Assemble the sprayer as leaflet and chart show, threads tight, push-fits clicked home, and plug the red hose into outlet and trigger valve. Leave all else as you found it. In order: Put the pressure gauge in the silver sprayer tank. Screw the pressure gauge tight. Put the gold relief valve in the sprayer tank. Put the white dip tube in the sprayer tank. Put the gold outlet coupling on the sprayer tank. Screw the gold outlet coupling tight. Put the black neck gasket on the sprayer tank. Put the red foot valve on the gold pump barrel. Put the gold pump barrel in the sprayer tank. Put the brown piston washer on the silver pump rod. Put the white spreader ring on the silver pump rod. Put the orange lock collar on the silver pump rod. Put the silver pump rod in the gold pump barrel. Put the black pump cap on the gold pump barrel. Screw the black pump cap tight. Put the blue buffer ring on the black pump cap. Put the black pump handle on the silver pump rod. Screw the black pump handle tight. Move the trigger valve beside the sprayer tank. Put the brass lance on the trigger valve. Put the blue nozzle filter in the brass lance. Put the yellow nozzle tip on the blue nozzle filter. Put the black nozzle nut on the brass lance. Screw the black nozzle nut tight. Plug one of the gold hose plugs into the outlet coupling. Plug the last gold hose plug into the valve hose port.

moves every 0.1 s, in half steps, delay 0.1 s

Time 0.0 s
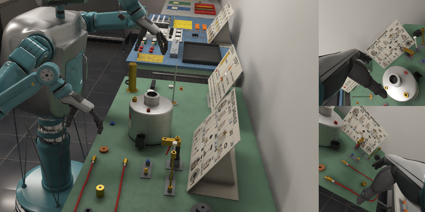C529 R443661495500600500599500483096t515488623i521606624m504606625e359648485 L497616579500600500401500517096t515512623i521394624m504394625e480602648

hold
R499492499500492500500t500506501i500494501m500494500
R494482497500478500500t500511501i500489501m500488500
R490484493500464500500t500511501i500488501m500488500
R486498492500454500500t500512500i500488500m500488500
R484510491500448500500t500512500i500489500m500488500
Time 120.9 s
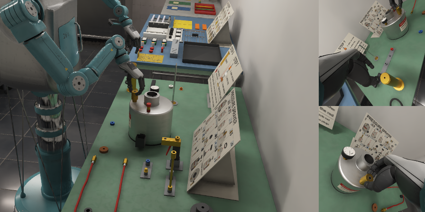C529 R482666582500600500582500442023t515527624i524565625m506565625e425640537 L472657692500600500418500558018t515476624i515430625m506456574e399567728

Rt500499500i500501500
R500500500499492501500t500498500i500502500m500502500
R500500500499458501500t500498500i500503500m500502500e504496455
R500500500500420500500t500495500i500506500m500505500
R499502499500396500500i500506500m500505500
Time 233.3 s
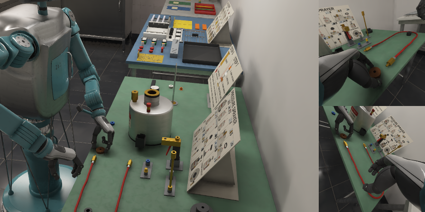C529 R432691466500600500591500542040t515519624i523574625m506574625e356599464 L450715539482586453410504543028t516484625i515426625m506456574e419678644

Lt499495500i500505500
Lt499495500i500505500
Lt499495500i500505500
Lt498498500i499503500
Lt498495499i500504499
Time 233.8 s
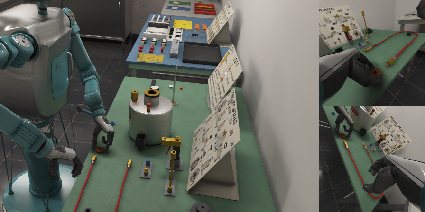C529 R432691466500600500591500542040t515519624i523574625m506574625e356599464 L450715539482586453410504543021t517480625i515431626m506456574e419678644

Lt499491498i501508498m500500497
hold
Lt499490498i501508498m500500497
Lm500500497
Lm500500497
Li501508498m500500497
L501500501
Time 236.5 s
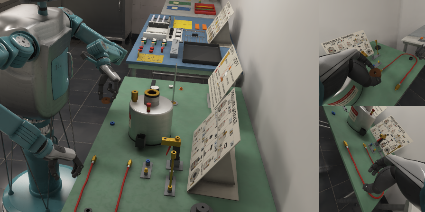C529 R432691466500600500591500542040t515519624i523574625m506574625e356600464 L458659551485586452407505537020t516479625i515432626m506456564e453647648

L562492591500484500500m500500503e494508579
L562492591500484500500
L562494589500486500500m500500502
L562494589501486501500
L562494591501484501500
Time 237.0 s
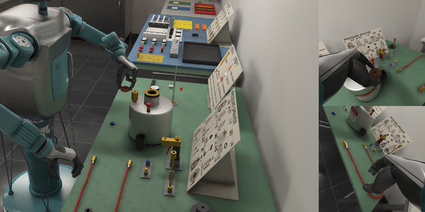C529 R432691466500600500591500542040t515519624i523574625m506574625e356599464 L475656575492586450403505524020t516479624i515432626m506456567e452648670

L562492591500484500500
L562492589500484500500e481480573
L562492589500484500500
L564492590501484499500
L562494591501486499500
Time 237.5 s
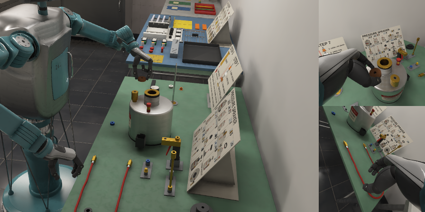C529 R432691466500600500591500542040t515519624i523574625m506574625e356599464 L492654600499586449401504510020t516479624i515432626m506456567e447644690

L562492591500486500500
L562492589500484500500
L562492589500484500500
L562494589500484500500e481476537
L561492590499484499500
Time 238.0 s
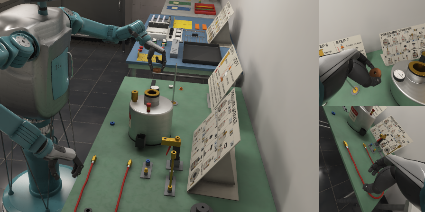C529 R432691466500600500591500542040t515519624i523574625m506574625e356599464 L508652624506586449400504496020t516479624i515432626m506456567e441639702

L562492591499484499500
L564492590500484500500
L562492589500484500500
L561494587501486499500
L555504582501486499500
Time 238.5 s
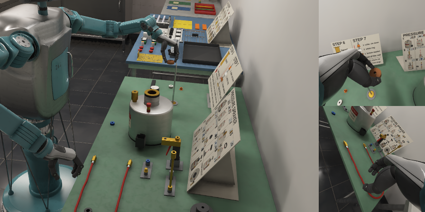C529 R432691466500600500591500542040t515519624i523574625m506574625e356599464 L525650648513586450402504482020t516479624i515432626m506456567e438634708

L546510568500488500500
L527510539500492500500t501494499
Lt501495500
L500500500
hold
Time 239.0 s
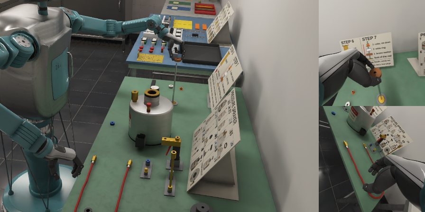C529 R432691466500600500591500542040t515519624i523574625m506574625e356599464 L533652660517586451403504475020t516479625i515432626m506456567e438633708

L500502500t500495499
L497510497
L494516497
L496512499
L499506499
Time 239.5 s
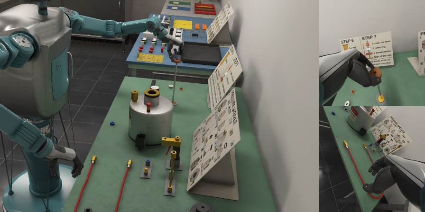C529 R432691466500600500591500542040t515519624i523574625m506574625e356599464 L532654660517586451403505475020t517480625i515432626m506456567e437634708

hold
hold
hold
L500504500503500503500
L500510500507500507500
L501514499
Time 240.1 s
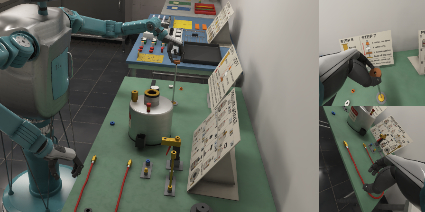C529 R432691466500600500591500542040t515519624i523574625m506574625e356599464 L532655660516587453403504475020t517480625i515432626m506456567e437634708

L501514499
L500516500
L499514501
L500508500
hold
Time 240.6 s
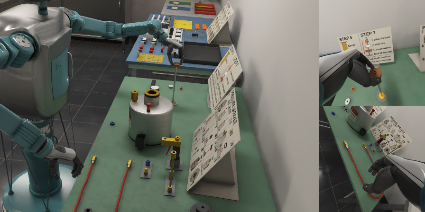C529 R432691466500600500591500542040t515519624i523574625m506574625e356599464 L532659660514588454403502475020t517480625i515432626m506456567e438635707

L500500500
hold
L500506500
L500536500
L500570500499500499500
L501586501e484526499
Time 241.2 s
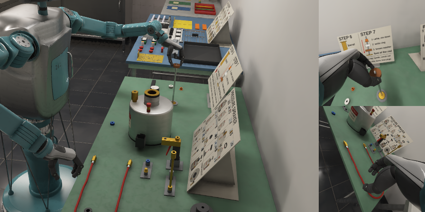C529 R432691466500600500591500542040t515519624i523574625m506574625e356599464 L532662660514588454403503475020t517480625i515432626m506456567e437636707

L500588503499500499500
L499586501499500499500
L499588499499500499500
L501586501499500499500
L500586500497500497500
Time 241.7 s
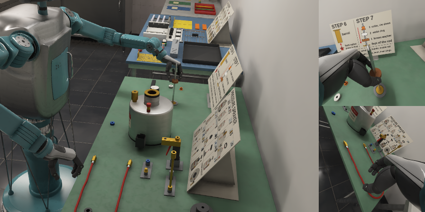C529 R432691466500600500591500542040t515519624i523574625m506574625e356599464 L532685660515587453403503475020t517480625i515432626m506456567e434644705

L499586501
L499586501
L501576501500498497500
L500562500
L500546500
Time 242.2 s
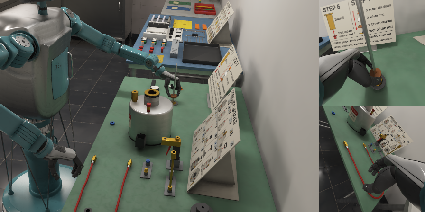C529 R432691466500600500591500542040t515519624i523574625m506574625e356599464 L533707660516586451403504475020t517480625i515432626m506456567e433653699

L500528500500500500500
L500514500
L500504500
hold
hold
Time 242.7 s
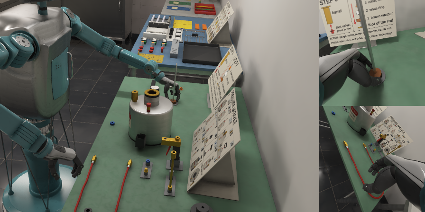C529 R432691466500600500591500542040t515519624i523574625m506574625e356599464 L532714660517586451403505475020t517479625i515432626m506456567e433655696

Lt500497500i500502500
Lt500499500i500500501
Lt500501500i500499500
Lt500502500i500499500
Lt500503500i500498499
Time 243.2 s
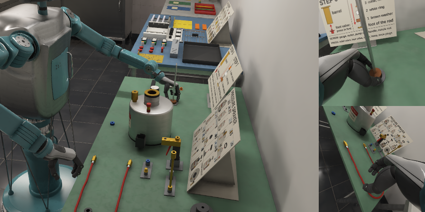C529 R432691466500600500591500542040t515519624i523574625m506574625e356599464 L532714660517586451403505475022t517480625i515431626m506456567e433655696

Lt500503500i500497500
Lt499509500i500490500m500500502
Lt498509500m500501504
Lt498505499m500501505
Lt499499500m500500504
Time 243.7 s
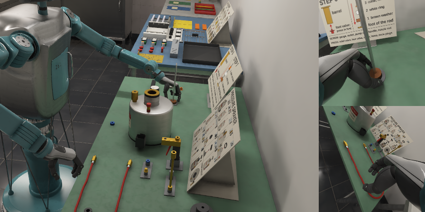C529 R432691466500600500591500542040t515519624i523574625m506574625e356599464 L533714660517586451403505475033t516488625i515422626m506456569e433655696

L497492509t500496500m500500503
L491476524t500497500
L487464537e486474541
L486460541
L490470531
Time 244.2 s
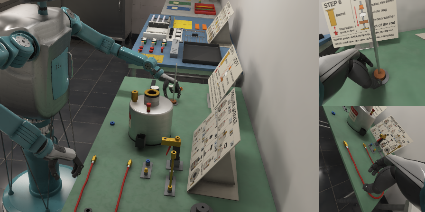C529 R432691466500600500591500542040t515519624i523574625m506574625e356599464 L531710664517586452403505474032t515486624i515420626m506457574e431652701

L495486514
hold
hold
L498496540500492500500t500498500i500503499
L495492578500484500500t500497500i500504499
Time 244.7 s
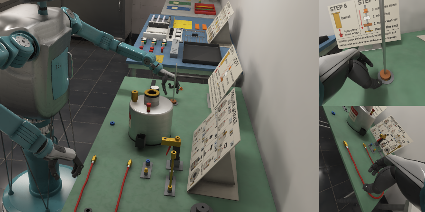C529 R432691466500600500591500542040t515519624i523574625m506574625e356599464 L529706668517586451403505475032t515486624i515420626m506457574e430650705

L492492594500480500500t500486498i501514498m500500498
L493490592500480500500t500497500i500502500m500500501
L494492591501480501500t501490499i501509499m500500499
L494490591501480501500t500504501i500495501m500500501
L493492592501480501500
